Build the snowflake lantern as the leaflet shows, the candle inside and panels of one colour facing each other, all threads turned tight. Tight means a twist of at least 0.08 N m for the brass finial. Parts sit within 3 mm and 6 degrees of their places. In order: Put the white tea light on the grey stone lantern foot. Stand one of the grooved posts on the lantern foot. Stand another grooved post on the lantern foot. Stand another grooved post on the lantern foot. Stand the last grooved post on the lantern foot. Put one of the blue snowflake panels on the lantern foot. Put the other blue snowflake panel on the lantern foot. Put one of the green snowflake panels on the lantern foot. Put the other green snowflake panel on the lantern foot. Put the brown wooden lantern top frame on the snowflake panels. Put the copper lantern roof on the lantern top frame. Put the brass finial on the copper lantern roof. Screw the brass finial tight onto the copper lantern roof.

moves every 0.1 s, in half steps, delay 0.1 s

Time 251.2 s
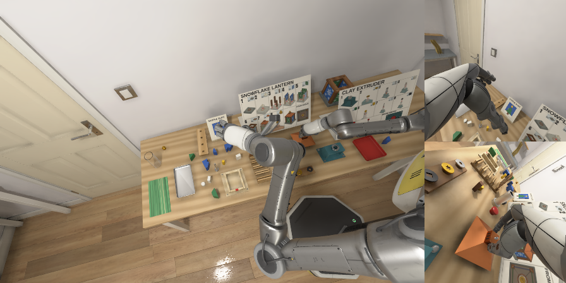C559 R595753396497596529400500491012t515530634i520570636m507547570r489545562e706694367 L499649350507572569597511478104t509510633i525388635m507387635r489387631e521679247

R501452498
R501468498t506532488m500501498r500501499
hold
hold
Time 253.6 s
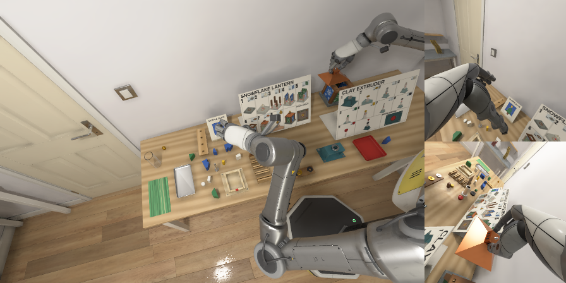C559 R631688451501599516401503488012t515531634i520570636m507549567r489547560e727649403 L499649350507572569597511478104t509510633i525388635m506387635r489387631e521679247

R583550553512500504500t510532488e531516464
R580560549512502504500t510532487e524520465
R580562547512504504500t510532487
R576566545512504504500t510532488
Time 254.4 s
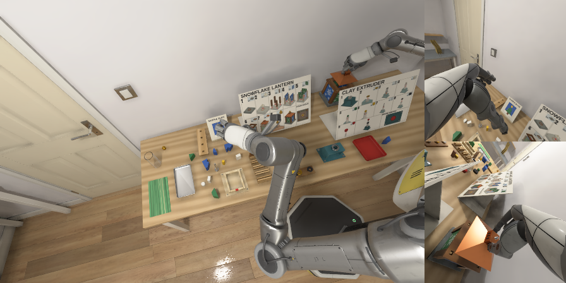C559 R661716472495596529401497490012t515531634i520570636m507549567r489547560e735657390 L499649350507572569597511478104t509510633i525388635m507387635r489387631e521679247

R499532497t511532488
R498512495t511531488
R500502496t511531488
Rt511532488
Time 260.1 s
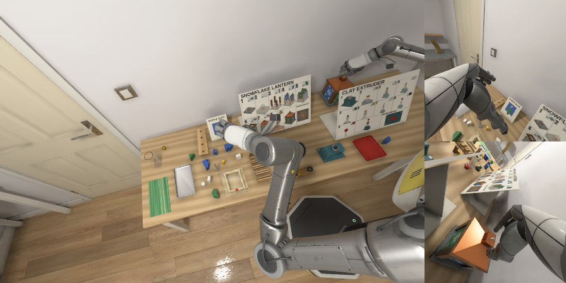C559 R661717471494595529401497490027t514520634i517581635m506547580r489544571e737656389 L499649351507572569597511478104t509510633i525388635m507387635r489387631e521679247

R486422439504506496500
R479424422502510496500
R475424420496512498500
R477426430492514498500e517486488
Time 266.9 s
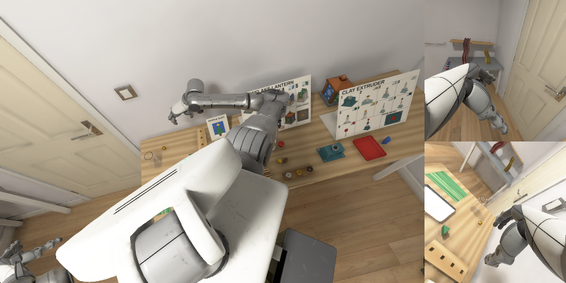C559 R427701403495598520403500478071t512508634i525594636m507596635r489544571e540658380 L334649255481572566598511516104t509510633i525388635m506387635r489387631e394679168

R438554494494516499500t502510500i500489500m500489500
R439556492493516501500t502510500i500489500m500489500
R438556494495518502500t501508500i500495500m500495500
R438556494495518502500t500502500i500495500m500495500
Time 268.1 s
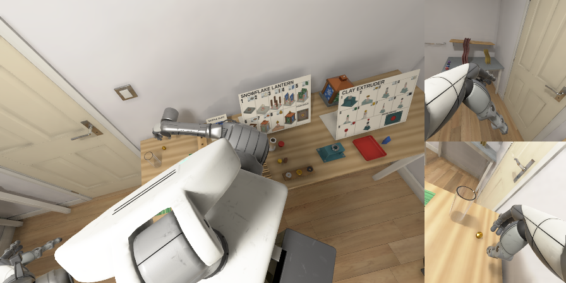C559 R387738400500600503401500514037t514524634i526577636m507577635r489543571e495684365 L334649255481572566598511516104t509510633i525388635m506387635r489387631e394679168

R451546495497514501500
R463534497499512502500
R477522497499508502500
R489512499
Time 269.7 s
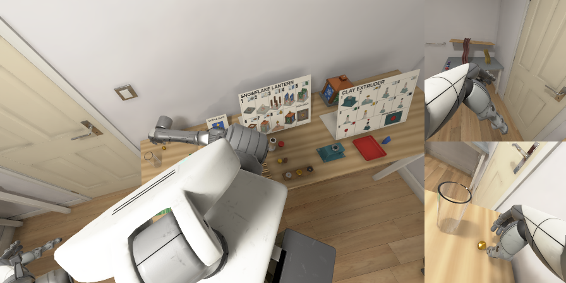C559 R376749400500600500403500524037t514524634i526577636m507577635r489543571e479686358 L334649255481572566598511516104t509510633i525388635m507387635r489387631e394679168

R500556496
R499558497
R501550498
R503534499
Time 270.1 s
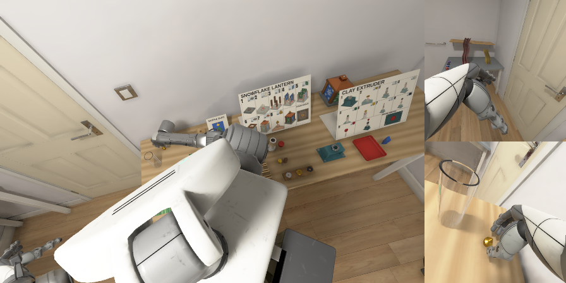C559 R376760399500600500403500524037t514524634i526577636m507577635r489543571e476687356 L334649255481572566598511516104t509510633i525388635m507387635r489387631e394679168

R503516499500502500500
hold
hold
Rt500502500i500498500m500498500
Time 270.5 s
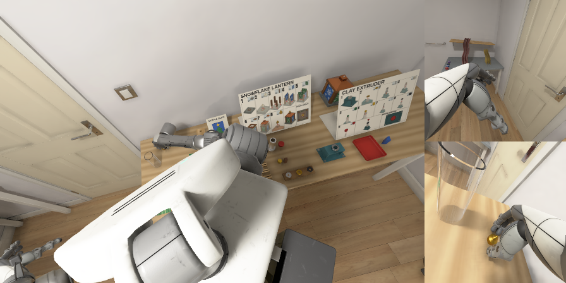C559 R376765400500600500403500525037t514523634i526577635m507577635r489543571e473686355 L334649255481572566598511516104t509510633i525388635m506387635r489387631e394679168

Rt501505500i500495500m500495500
hold
R504502497t501505500i500494500m500495500
Rt501504500i500494500m500495500
Rt501505500i500494500m500495500
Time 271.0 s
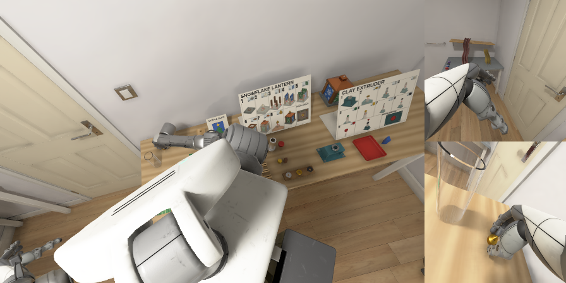C559 R376765400500600500403500525029t515527634i526573636m507572635r489543571e473687355 L334649255481572566598511516104t509510633i525388635m506387635r489387631e394679168

Rt501505500i500494500m500495500
Rt501505500i499493500m500495500
Rt500500499i499493500m500495500
Ri499492499m500500499
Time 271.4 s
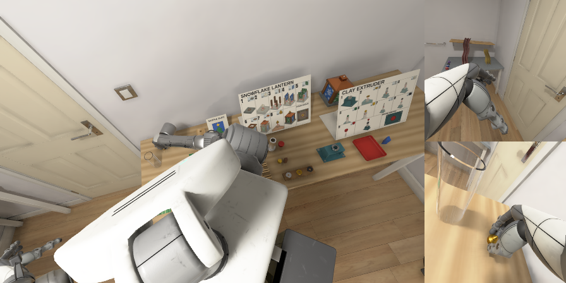C559 R376765399500600500403500525020t515531635i526568636m507567636r489543571e473687355 L334649255481572566598511516104t509510633i525388635m506387635r489387631e394679168

Rt501507498i499494498m500497498
Rt502521495i499491496m499492496r500500498
Rt504531490i498487495m499487495r500500497
R505502498t504533488i497484494m499485493r500500497
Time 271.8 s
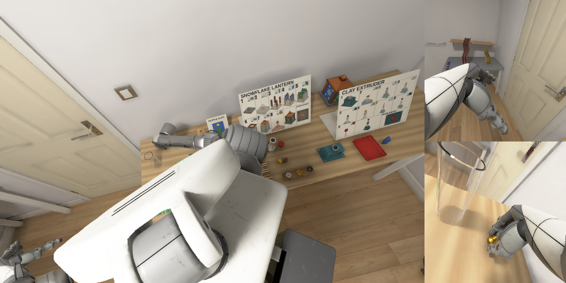C559 R376765399500600500403500525017t516532634i526565636m507565635r489543570e474687355 L334649255481572566598511516104t509510633i525388635m506387635r489387631e394679168

Rt503531488i496483494m499484493r500500497
Rt503530488r500500497
Rt503530488r500500497
Rt503530488r500500497
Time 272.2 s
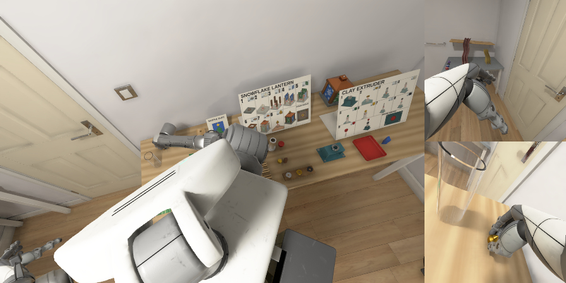C559 R376765399500600500403500525015t516533634i526565636m506565635r489543567e474687355 L334649255481572566598511516104t509510633i525388635m507387635r489387631e394679168

Rt503530488r500501497
R504498500t503530488r500501497
R504484500t502530488r500501497
R504464500500500500500t502530488r500501498
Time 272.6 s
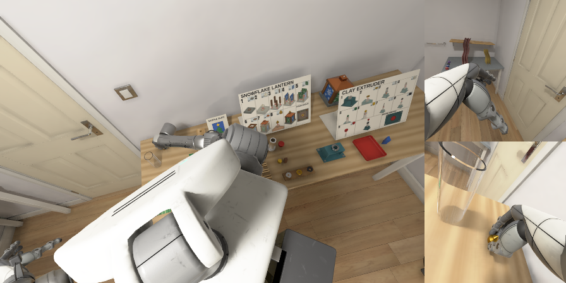C559 R376765399500600500403500525015t516533634i525565636m505565635r489544563e474687355 L334649255481572566598511516104t509510633i525388635m506387635r489387631e394679168

R503450499t502530488
R503452499t502530488r500502499
R501468498t502530488
Rt502530488m501484492
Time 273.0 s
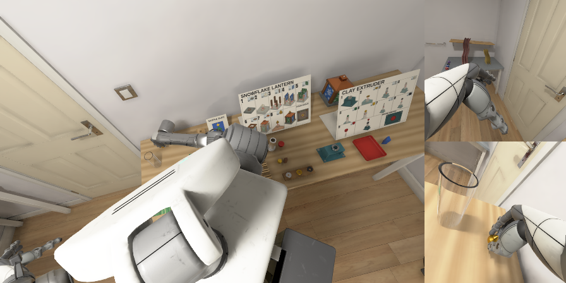C559 R376756399500600500403500525015t516533634i525565636m505565635r489546561e478687357 L334649255481572566598511516104t509510633i525388635m507387635r489387631e394679168

Rt501530488
Rt501530488m500484492
R501492498500498500500t501530488
R503470495500492500500t501530488
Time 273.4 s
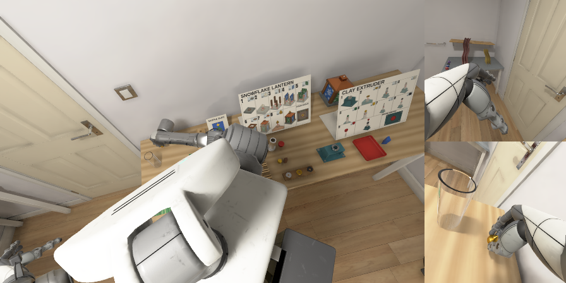C559 R376755399500600500403500525016t516533634i525565636m507565635r489547560e478687357 L334649255481572566598511516104t509510633i525388635m507387635r489387631e394679168

R503442490500484500500t501530488
R507416486500474500500t501530488
R508398479500468500500t501530488
R513390473498464499500t501530488
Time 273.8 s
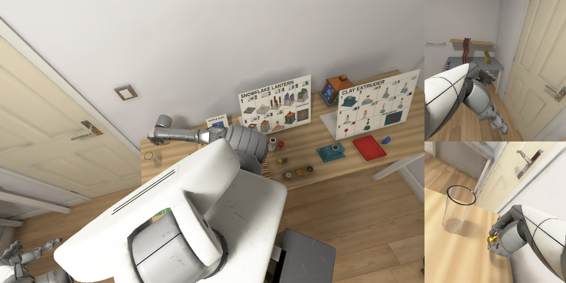C559 R376745398500600501401500514016t516533634i525565636m507565635r489547560e482685362 L334649255481572566598511516104t509510633i525388635m506387635r489387631e394679168

R516388468498460499500t501530488
R520394465498460499500t501530488
R522398462498460499500t501530488
R526406457496460498500t501530488
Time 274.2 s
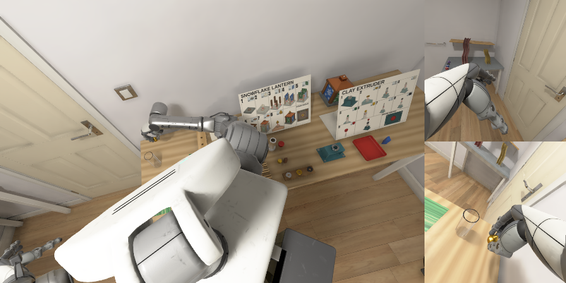C559 R379722392499600501401500487016t516533634i525565636m507565635r489547560e488677372 L334649255481572566598511516104t509510633i525388635m507387635r489387631e394679168

R530410454496460498500t501530488
R531414451498460499500t501530488
R535418448498458499500t501530488
R536424446496460498500t501530488
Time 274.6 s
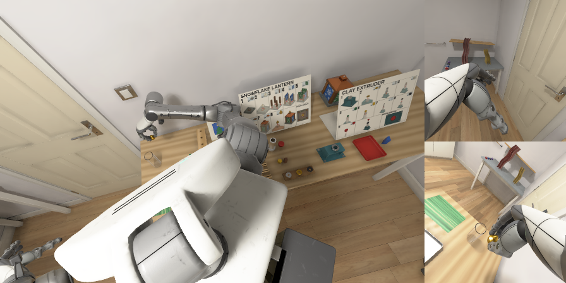C559 R385703382499600501409500459015t516533634i525565636m507565635r489547560e492669380 L334649255481572566598511516104t509510633i525388635m506387635r489387631e394679168

R534432450496464498500t501530488
R529448461498470499500t500530488
R522462471498478499500t500530488
R513478484498488499500t500530488
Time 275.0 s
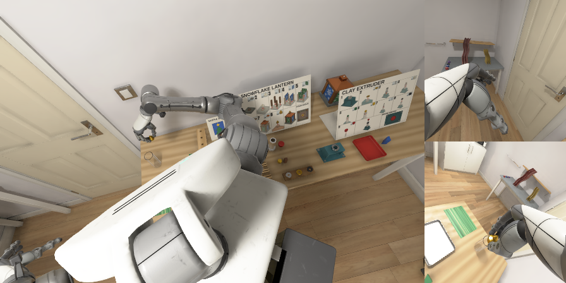C559 R392690372499600501422500437016t516533634i525565636m507565635r489547560e494662385 L334649255481572566598511516104t509510633i525388635m507387635r489387631e394679168

Rt500530489i498484494
R502498496t500530489
R501498498498500499500t500530488
Rt500530488i496485494
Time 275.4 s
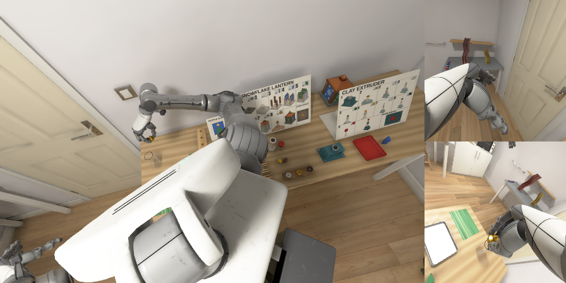C559 R393687370499600500426500433015t516533634i527564636m507565635r489547560e494661386 L334649255481572566598511516104t509510633i525388635m506387635r489387631e394679168

Rt500530488
Rt500530488
Rt500530488 B498496496
Rt500530488 B495490490
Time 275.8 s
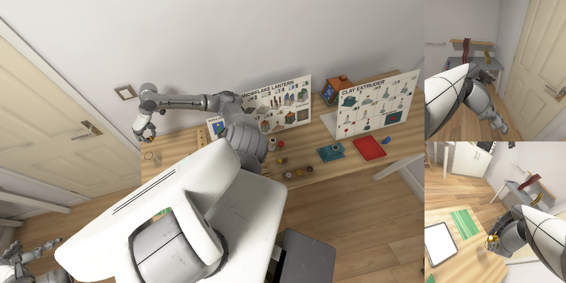C559 R393687371500600500426500433015t516533634i527564636m507565635r489547560e495661387 L334649255481572566598511516104t509510633i525388635m506387635r489387631e394679169

Rt500530488 B492483483
Rt500530488 B488475476
Rt500530488 B484468469
Rt500530488 B480462462
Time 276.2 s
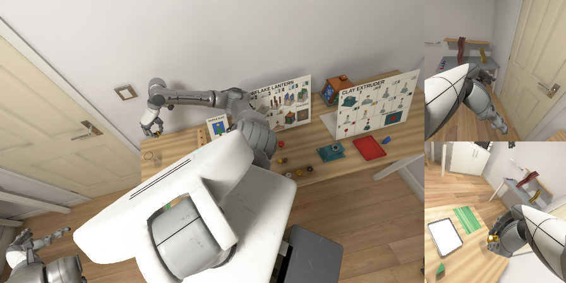C559 R407687382500600500422500437015t516533634i527564636m507565635r489547560e513661393 L342650270485572568599511511104t509510633i525388635m506387635r489387631e398679183

R506498501t500530488 B477457456
Rt500530488 B475451452
Rt500530488 B472447447
Rt500530488 B470443443
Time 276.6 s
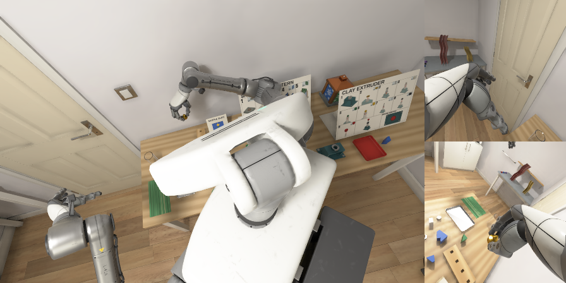C559 R444687405500600500415500448015t516533634i527564636m507565635r489547560e552661403 L364649303494572569599511497104t509510633i525388635m506387635r489387631e409679210

Rt500530488 B468440439
Rt500530488 B466438437
Rt500530488m499483491 B465437436
Rt500530488 B465436436
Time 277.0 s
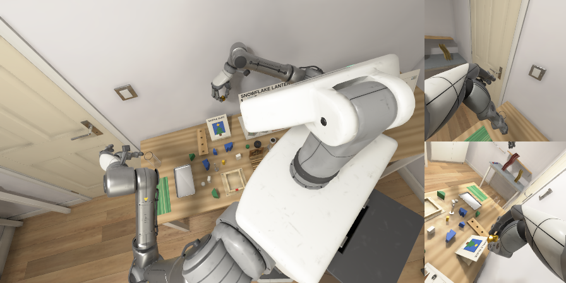C559 R491688427500600500407500462015t516533634i527564636m507565635r489547560e591661407 L396649339505572569598511482104t509510633i525388635m507387635r489387631e423679235

Rt500530488 B466437436
Rt500530488m498484492 B466438437
Rt500531488 B467439439
Rt500531488 B469443443
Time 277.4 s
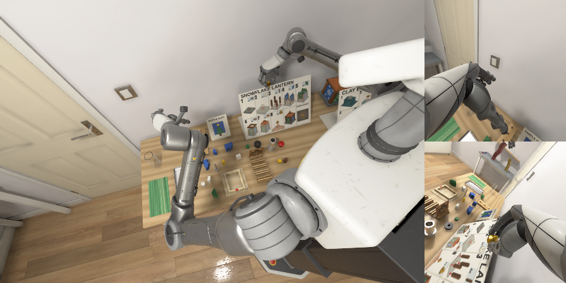C559 R559688443499600500402499483015t516533634i527564636m507565635r489547560e658661401 L447649377519572566592511462104t509510633i525388635m507387635r489387631e454679274

Rt500530488 B472446446
Rt500530488 B474451450
R496496496501500498500t500530488 B477456455
Rt500530488 B480461461
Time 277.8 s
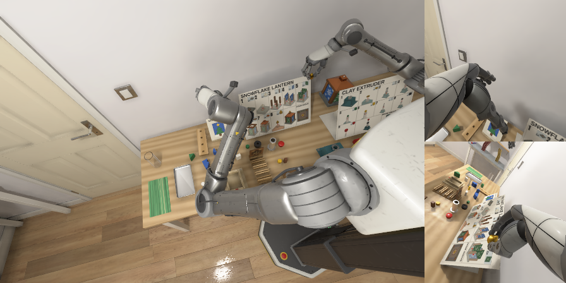C559 R604687445499600500400499497015t516533634i527564636m507565635r489547560e691661392 L485649395528572563585511449104t509510633i525388635m507387635r489387631e473679290

Rt500530488 B483467467
Rt500530488 B487474474
Rt500530488 B491481481
R495498497t500530488 B494488489
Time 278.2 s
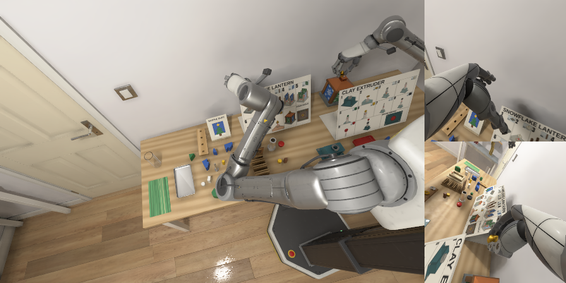C559 R637687443500600500400500507015t516533634i527564636m507565635r489547560e717661382 L513649406534573560580511441104t509510633i525388635m507387635r489387631e491679302

Rt500530488
Rt500530488
Rt500530488m499483491
Rt500530488
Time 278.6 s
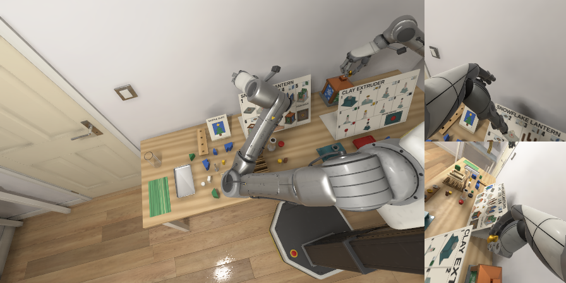C559 R643687442500600500400500509015t516533634i527564636m507565635r489547560e723661380 L519649407535572559579511439104t509510633i525388635m507387635r489387631e495679304

Rt500530488
Rt500530488
Rt500531488
Rt500531488
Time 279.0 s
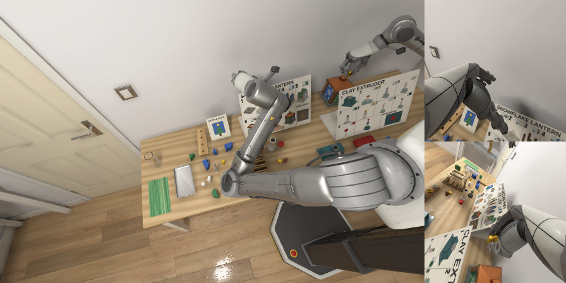C559 R643687442500600500400500509015t516532634i527564636m508565635r489547560e723661379 L518649407535572559579511439104t509510633i525388635m507387635r489387631e495679304

Rt500531488
Rt500531488
Rt500531488
R507504508500496500500t500531488
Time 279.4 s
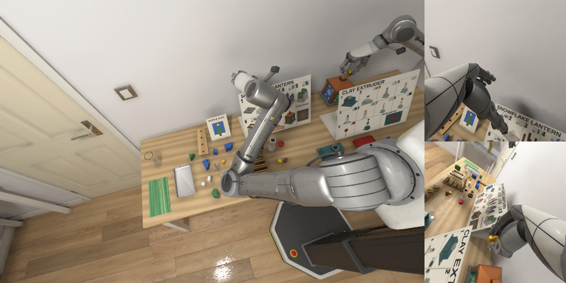C559 R643687442500600500400500509015t516532634i527564636m508565635r489547560e723661379 L518649407535572559579511439104t509510633i525388635m506387635r489387631e495679304

R518514527500488500500t501531488
R529526548500480500500t501531488
R540536567500474500500t501531488
R546542577500470500500t501531488
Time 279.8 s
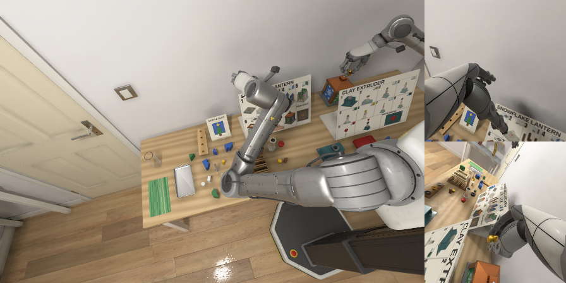C559 R646691448500600500400500500015t516532634i527564636m508565635r489547560e721659382 L518649407535572559579511439104t509510633i525388635m506387635r489387631e495679304

R547542580500468500500t501531488
R545548574501470498500t501531488
R542554568503474499500t501531488
R529558546503482499500t501531488
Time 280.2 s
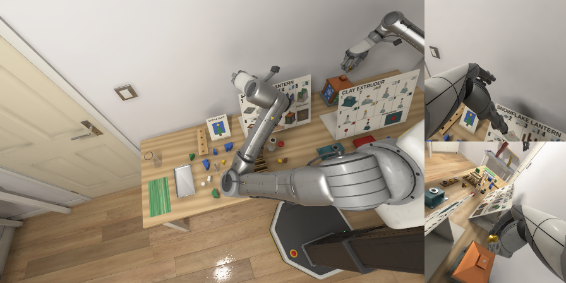C559 R656701465499600499402499478015t516532634i527564636m508565635r489547560e711654393 L518649407535572559579511439104t509510633i525388635m507387635r489387631e495679304

R512556520502490496500t501531488
R504546502t501531488
R500532496t501531488
R500518496t501531488
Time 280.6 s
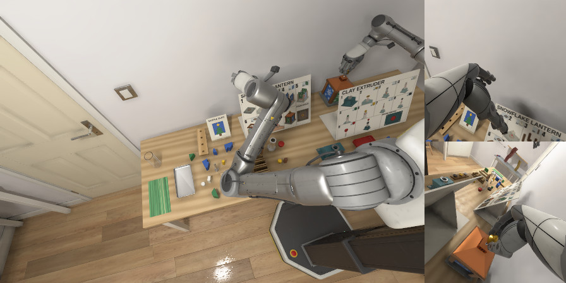C559 R660713472500600499405499469015t516532634i527564636m508565635r489547560e700652399 L518649407535572559579511439104t509510633i525388635m507387635r489387631e495679304

R500506496t501531488
Rt501531488
Rt501531488
Rt501531488
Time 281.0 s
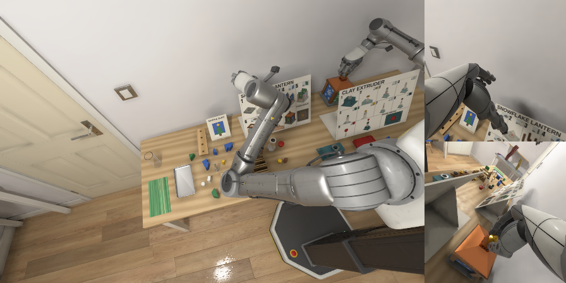C559 R660716472500600499405500469015t516532634i527564636m508565635r489547560e700653399 L518649407535572559579511439104t509510633i525388635m506387635r489387631e495679304

Rt501531488
Rt501531488
Rt501531488
Rt501531488
Rt501531488
Rt501531488
Rt501531488
Rt501531488
Rt501531488
R499496497502500501500t501531488
R499498497t501531488
Rt501531488
R499500497t501531488
